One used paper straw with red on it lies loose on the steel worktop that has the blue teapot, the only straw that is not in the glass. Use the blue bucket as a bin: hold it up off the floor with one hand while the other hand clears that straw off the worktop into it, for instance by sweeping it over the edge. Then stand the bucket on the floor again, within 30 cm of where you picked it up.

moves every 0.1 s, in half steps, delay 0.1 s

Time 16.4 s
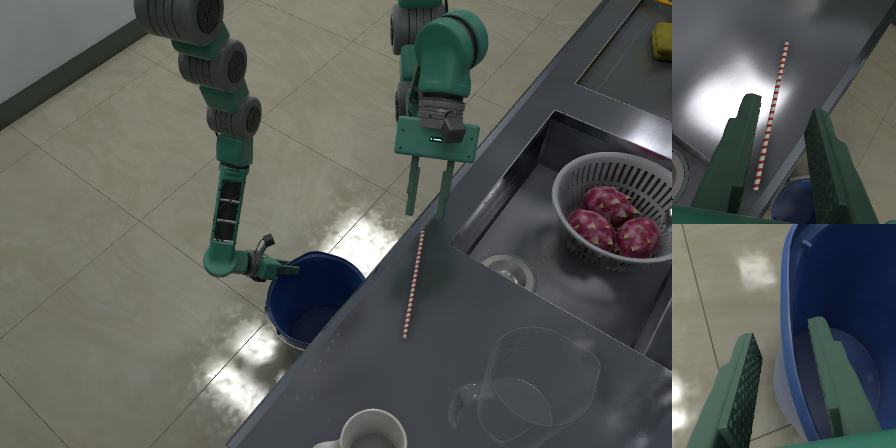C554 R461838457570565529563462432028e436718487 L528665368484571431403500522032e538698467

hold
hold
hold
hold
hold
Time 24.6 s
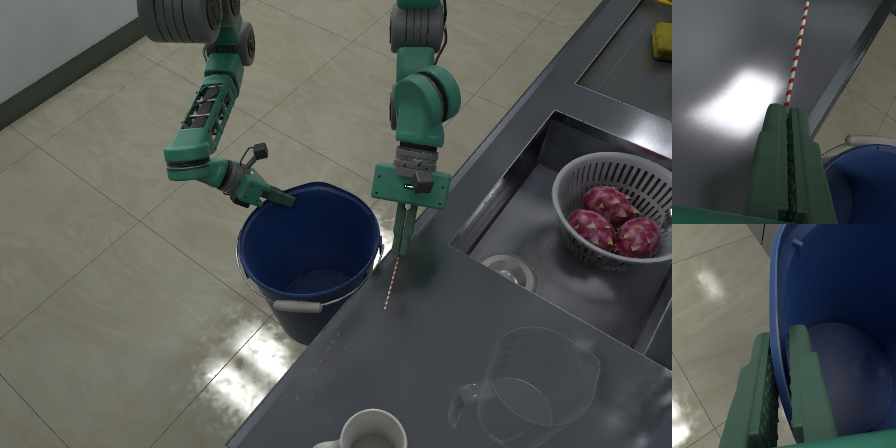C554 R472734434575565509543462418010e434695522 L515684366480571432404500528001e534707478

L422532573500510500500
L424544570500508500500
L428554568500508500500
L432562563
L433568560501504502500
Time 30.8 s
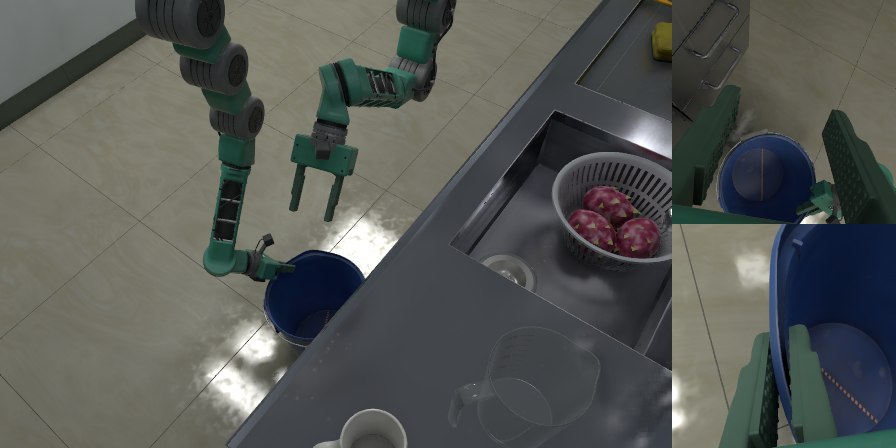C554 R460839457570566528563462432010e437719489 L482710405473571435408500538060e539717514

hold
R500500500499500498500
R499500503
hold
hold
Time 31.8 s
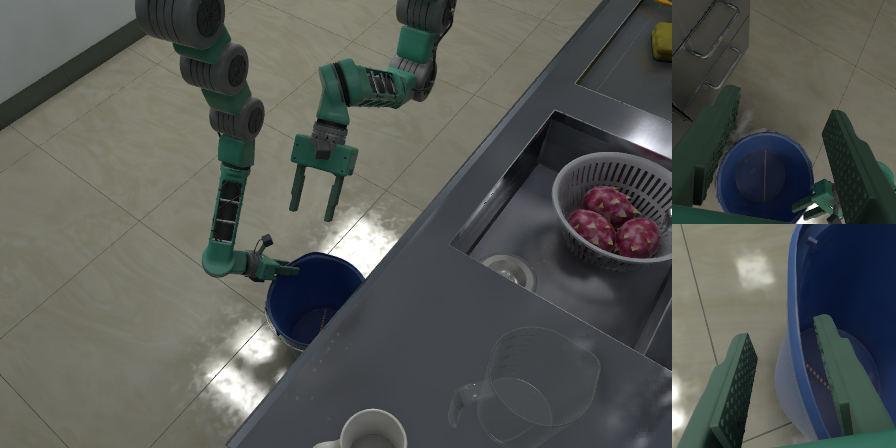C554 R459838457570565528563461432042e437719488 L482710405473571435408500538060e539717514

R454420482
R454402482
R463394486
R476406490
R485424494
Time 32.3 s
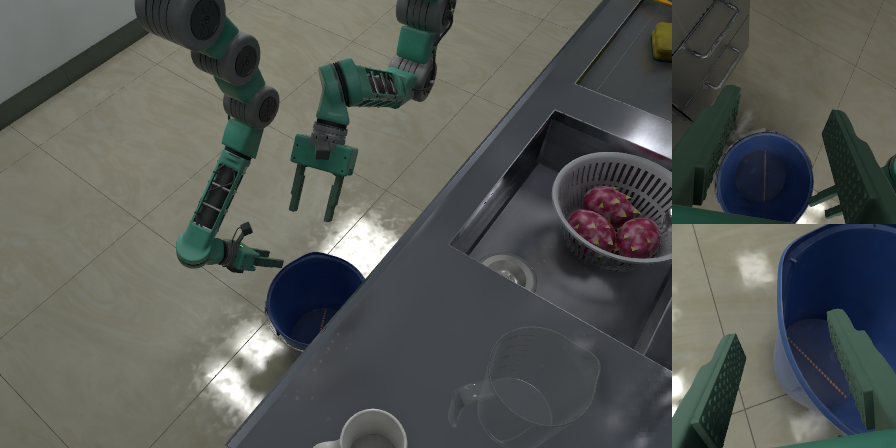C554 R448814452570566528563462432060e447714496 L482710405473571435408500538060e539717514

R492454498
hold
hold
R502500499
hold
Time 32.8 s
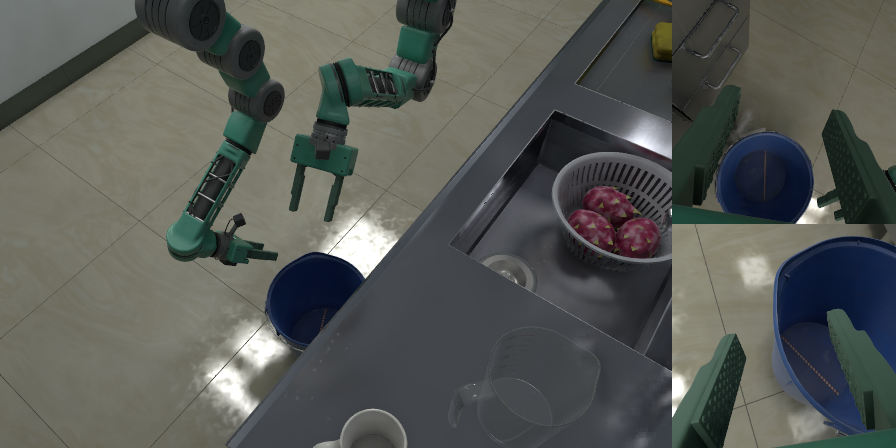C554 R447808452570566528563462432060e448713497 L482710405473571435408500538060e539717514

hold
hold
hold
hold
hold
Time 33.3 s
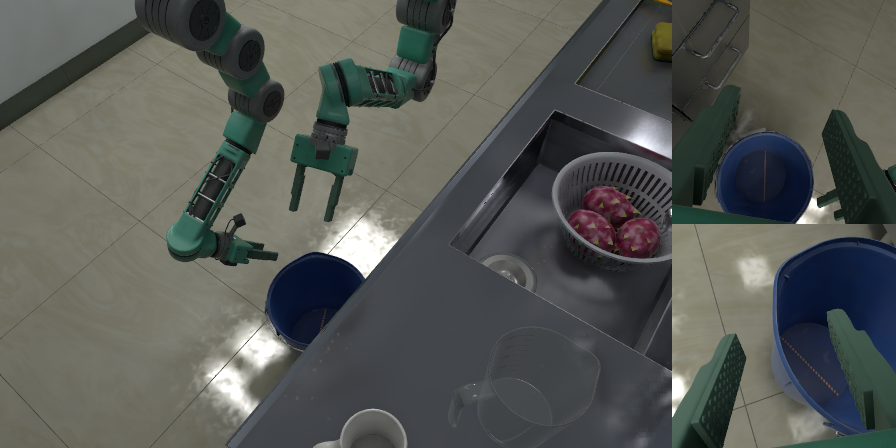C554 R447808452570565528563462432060e448713497 L482710405473571435408500538060e539717514

hold
hold
hold
hold
hold
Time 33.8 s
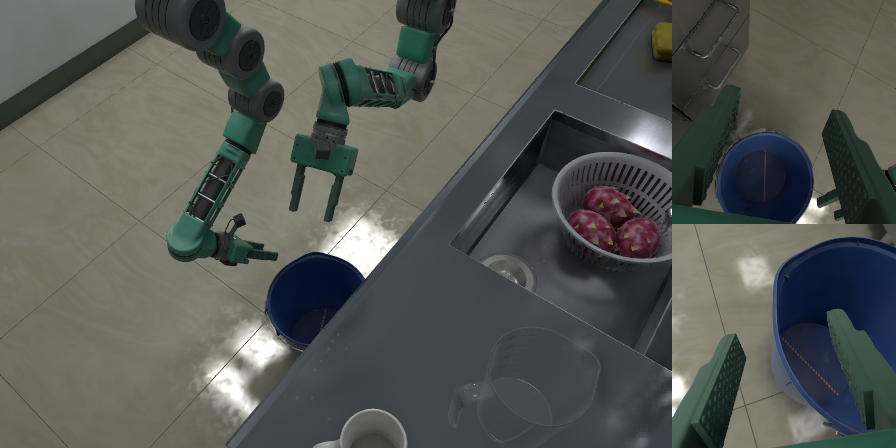C554 R447808452570565528563462432060e448713497 L482710405473571435408500538060e539717514

done
